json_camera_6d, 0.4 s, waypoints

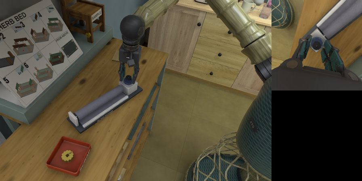R -31 -64 895, -8 70 71, -97 -22 11, 42. Camera 686, 8 -70 -71
{"arm": {"position": [-0.031, -0.064, 0.895], "rotation": [-0.230, 0.676, -0.700, -0.970, -0.216, 0.110], "gripper": 0.042}}

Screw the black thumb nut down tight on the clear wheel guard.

{"arm": {"position": [-0.030, -0.067, 0.890], "rotation": [-0.240, 0.674, -0.699, -0.968, -0.223, 0.117], "gripper": 0.042}}
